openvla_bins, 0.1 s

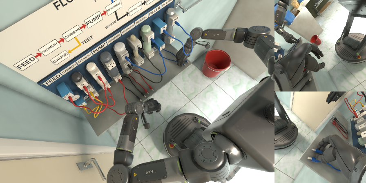R 329 -208 1076, 11 36 93, -69 70 -20, 20, tips 15 29 124, 24 65 126, 6 65 125, -10 40 66, -22 39 60. L 104 123 921, 11 37 92, -89 46 -8, 21, tips 15 -29 125, 24 -65 126, 6 -65 125, -10 -40 67, -22 -39 60. Base. Camera 972, -11 -36 -92

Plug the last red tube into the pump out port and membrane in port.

129 126 128 128 128 128 56 128 128 128 128 128 128 128 128 128 128 128 128 128 128 128 128 128 128 128 128 128 55 128 128 128 128 128 128 128 128 128 128 128 128 128 128 128 128 128 128
